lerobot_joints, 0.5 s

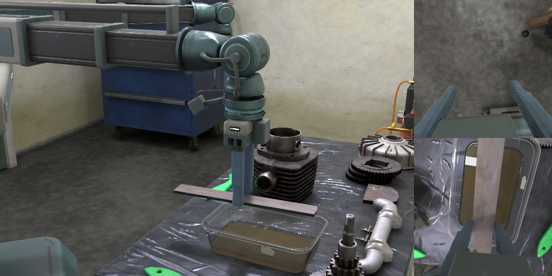R joints 44 152 129 0 -90 -2, 538 -648 93, 0 0 -100, -67 -74 1, 32. L joints 0 155 187 0 -90 0, 793 169 93, 0 0 -100, 0 -100 0, 80. Torso joints 463. Camera 229 -1404 455, 29 91 -31, 95 -31 -1
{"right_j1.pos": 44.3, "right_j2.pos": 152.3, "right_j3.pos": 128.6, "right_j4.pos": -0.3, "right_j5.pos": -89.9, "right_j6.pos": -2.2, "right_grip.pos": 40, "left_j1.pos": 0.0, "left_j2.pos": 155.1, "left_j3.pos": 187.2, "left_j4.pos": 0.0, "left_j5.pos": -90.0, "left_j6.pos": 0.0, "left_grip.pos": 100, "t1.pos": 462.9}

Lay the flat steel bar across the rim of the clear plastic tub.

{"right_j1.pos": 44.9, "right_j2.pos": 173.8, "right_j3.pos": 150.4, "right_j4.pos": -0.3, "right_j5.pos": -89.9, "right_j6.pos": 0.7, "right_grip.pos": 27, "left_j1.pos": 0.0, "left_j2.pos": 155.0, "left_j3.pos": 187.1, "left_j4.pos": 0.0, "left_j5.pos": -90.0, "left_j6.pos": 0.0, "left_grip.pos": 100, "t1.pos": 463.0}
